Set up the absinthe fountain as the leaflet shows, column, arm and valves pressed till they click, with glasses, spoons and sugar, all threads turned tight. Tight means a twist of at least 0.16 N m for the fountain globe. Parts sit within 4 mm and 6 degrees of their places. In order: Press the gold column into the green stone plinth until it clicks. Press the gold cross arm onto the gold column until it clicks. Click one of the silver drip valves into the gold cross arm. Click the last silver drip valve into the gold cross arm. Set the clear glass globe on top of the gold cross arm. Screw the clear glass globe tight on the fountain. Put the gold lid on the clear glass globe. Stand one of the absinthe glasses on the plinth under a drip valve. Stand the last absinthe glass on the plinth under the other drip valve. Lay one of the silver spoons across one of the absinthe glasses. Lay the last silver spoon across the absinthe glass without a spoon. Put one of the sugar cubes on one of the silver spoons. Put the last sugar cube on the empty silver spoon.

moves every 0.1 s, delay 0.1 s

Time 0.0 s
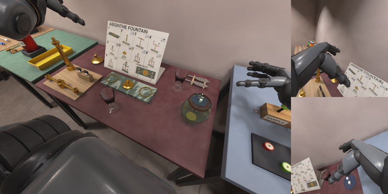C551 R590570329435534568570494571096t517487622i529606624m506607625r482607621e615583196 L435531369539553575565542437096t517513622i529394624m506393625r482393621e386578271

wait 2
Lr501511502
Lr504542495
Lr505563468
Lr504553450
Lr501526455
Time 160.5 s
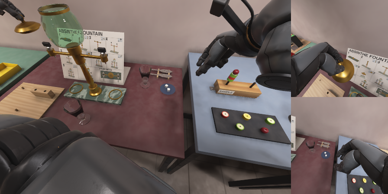C551 R542555321472595513546502589024t517526624i525567625m506567625r487541567e615538241 L374538386536589527561500421012t517469623i525441625m506440624r486457556e384551283

L533458482500506500500e503486507
L536460482499506500500
L539464482499505501500
L542469482500505501500
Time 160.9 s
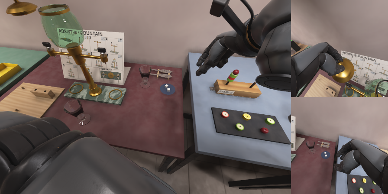C551 R542555321472595513546501589024t517526624i525567625m506567625r487541567e615538241 L388520378537590524554500416012t517469623i525441625m506440624r486457556e385546286

L546476483500504501500e504489506
L549484483499504500500e503488503
L550496483499504500500e501495501
L547505485499503500500e500501501
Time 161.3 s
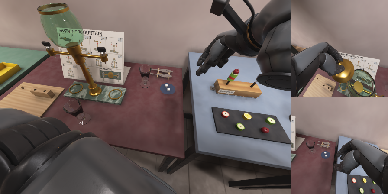C551 R542555321472595513546502589024t517526624i525567625m506567625r487541567e615537241 L408509370537590521549500413012t517469623i525441625m506440624r486457556e387541289

L535510489499502500500e499504499
L522509494e499502498
L510505497
hold
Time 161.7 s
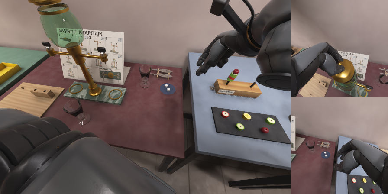C551 R542555321472595513546502589024t517526624i525567625m506567625r487541567e615538241 L423512366537591519546500411012t517469623i525441625m506440624r486457556e386542288

L500500499
L500500500500501500500
hold
hold
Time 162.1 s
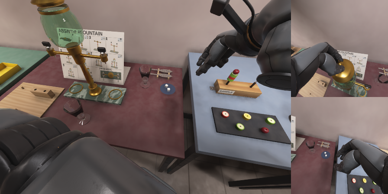C551 R542555321472595513546502589024t517526624i525567625m506567625r487541567e615538241 L424513365537591519545500411012t517469623i525441625m506440624r486457556e386542288

L500502500501500500500
L501504500502500501500
L500506500
L500507500
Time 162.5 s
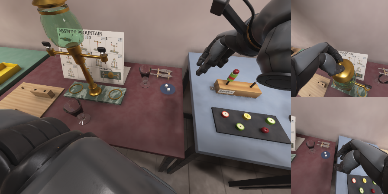C551 R542555321472595513546502589024t517526624i525567625m506567625r487541567e615538241 L424514365537591520545501411012t517469623i525441625m506440624r486457556e386543287

L500507500
L500506500
hold
L500501500t503481494i499511496m500508497
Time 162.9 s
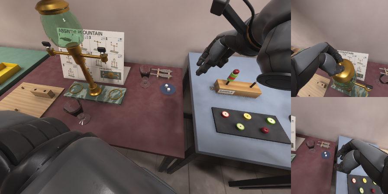C551 R542555321472595513546502589024t517526624i525567625m506567625r487541567e615538241 L424517366537591520545502411012t517469623i525441625m506440624r486457556e385545286

Lt501493498i500504499m500503499
Lt500501500i500499500m500499500
Lt500501500i500499500m500499500
Lt500501500i500498500m500498500
Lt500502500i500498500m500497500
Lt500505500i501493500m500494500r500501502
Lt500507500i501491499m500492500r500501505
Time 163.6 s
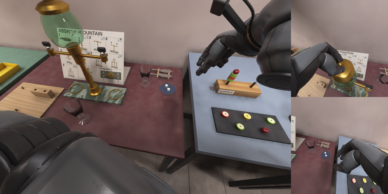C551 R542555321472595513546502589024t517526624i525567625m506567625r487541567e615538241 L424517366537591520545502411018t517472624i525438625m506438624r486457556e385545286

Lt500504500i501493499r500503506
Lm500497500r500502506
Lr500501505
Lt500499500r500500504
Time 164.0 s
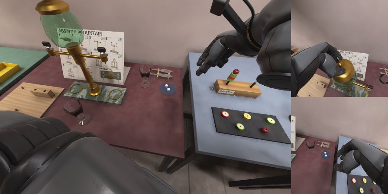C551 R542555321472595513546502589024t517526624i525567625m506567625r487541567e615538241 L424517366537591520545502411031t517477624i526430624m506430625r487460562e385545286

hold
hold
L495495497i500501500
L489490494
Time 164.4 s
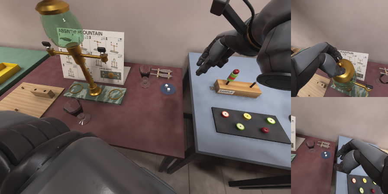C551 R542555321472595513546502589024t517526624i525567625m506567625r487541567e615538241 L424517366537591520545502411030t517476624i526429624m506430625r487460566e385545286

L481486492501501499500
L476484493502502499500
L477487495501500500500
L482491497499499501500
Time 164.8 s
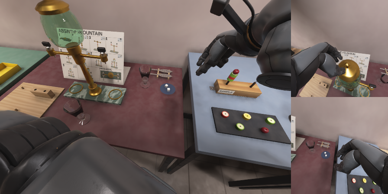C551 R542555321472595513546502589024t517526624i525567625m506567625r487541567e615538241 L417512363538590521544502410030t517476624i526430624m506430625r487460566e385545286

L491495499498499501500
hold
hold
hold
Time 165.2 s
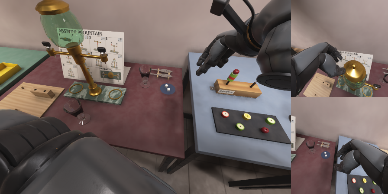C551 R542555321472595513546502589024t517526624i525567625m506567625r487541567e615538241 L412510362537591520545501411030t517476624i526430624m506430625r487460566e386544287

hold
R500495500e500495500 L500495500e499494498
R501487500e500487500 L500487500e499486498
R500479499e500479500 L500479500e500479499
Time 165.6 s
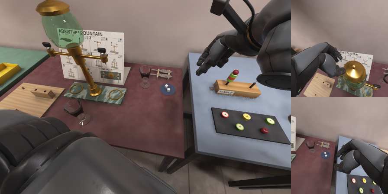C551 R542555321472595513546502589024t517526624i525567625m506567625r487541567e615538241 L412510362537591520545501411030t517476624i526430624m506430625r487460566e386545287

R500475499e500477500 L500475499e501477501
R500474500e499477500 L500475499e501477502
R500479500e500481500 L501479500e501480501
R500485500e500484500 L500485501e499484499
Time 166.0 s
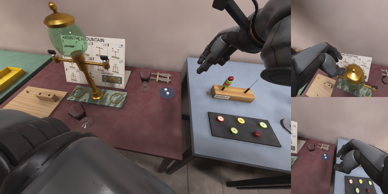C551 R542553321472595513546501589024t517526624i525567625m506567625r487541567e615538241 L412508362537591520545501411030t517476624i526430624m506430625r487460566e386544287

R500492500e501488499 L500492500e498490497
hold
L500500500
hold
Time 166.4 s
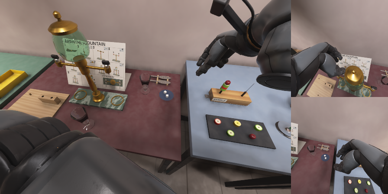C551 R542555321472595513546502589024t517526624i525567625m506567625r487541567e615537241 L412510362537591520545501411030t517476624i526430624m506430625r487460566e385544287

hold
L506504505t500502500i500498500m500498500
L512509511501500499500t500507500i501492500m500493500
L522516520500500498500t500513500i501487500m500487500
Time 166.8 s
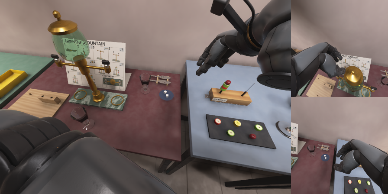C551 R542555321472595513546501589024t517526624i525567625m506567625r487541567e615537241 L414511364537591520545501411031t517477624i526429624m506429625r487460566e386544287

L529522528500500498500t500517500i502484500m500484500
L534526532499500497500t500518500i502483500m500482500
L536527532498499496500t500516500i501485500m500485500e503491505
L537528531498499496500e505490509
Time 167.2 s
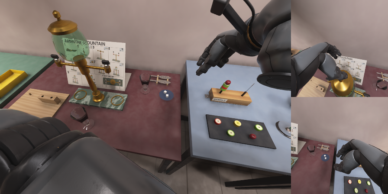C551 R542555321472595513546502589024t517526624i525567625m506567625r487541567e615537241 L426520376540589519545499411070t517496624i528410625m506410625r487460566e386543288

L538529530497500495500e507493514
L538529528497500495500
L539530526496500495500
L541531523495500494500
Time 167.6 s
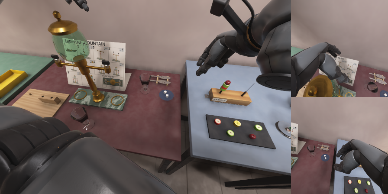C551 R542555321472595513546502589024t517526624i525567625m506567625r487541567e615537241 L443533388546588515545491411084t517504624i528403625m506403625r487460566e389539293

L542532519495500494500
L542533513495501494500
L542534506495501493500
L541535498495501493500
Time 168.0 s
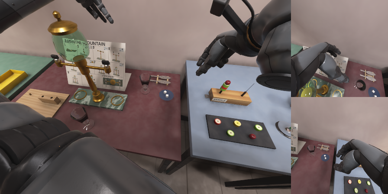C551 R542555321472595513546501589024t517526624i525567625m506567625r487541567e615537241 L461547395553584507543480412084t517504624i528403625m506403625r487460566e394533299

L539536490496502493500
L537536482498503493500
L533536475499502494500
L528536469501502494500e491515493
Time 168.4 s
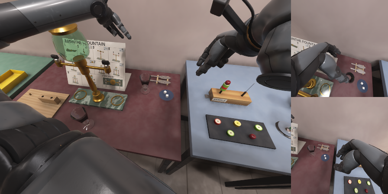C551 R542555321472595513546502589024t517526624i525567625m506567625r487541567e615537241 L478563389561579501538472412084t517504624i528403625m506403625r487460566e396532301

L523537465503502495500e487521489
L519538464506502495500
L514541465509501495500e486525482
L509544469512499495500e488530482
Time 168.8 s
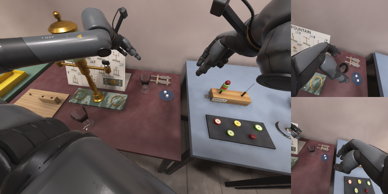C551 R542555321472595513546502589024t517526624i525567625m506567625r487541567e615537241 L488579375567574505534475409084t517504624i528403625m506403625r487460566e391540297

L504546476514498495500e488538482
Re500499500 L499547489515496495500e493544486
L494549502514494495500e498547489
L491548514512494495500
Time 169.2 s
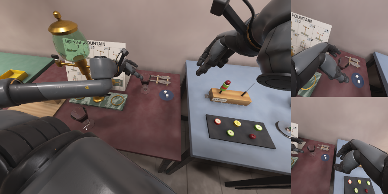C551 R542555321472595513546502589024t517526624i525567625m506567625r487541567e615537241 L489599368571567523537491408084t517504624i528403625m506403625r487460566e386555290

L489546522510493496500
L491535521507494497500e512556486
L494522516504496497500
L496510509
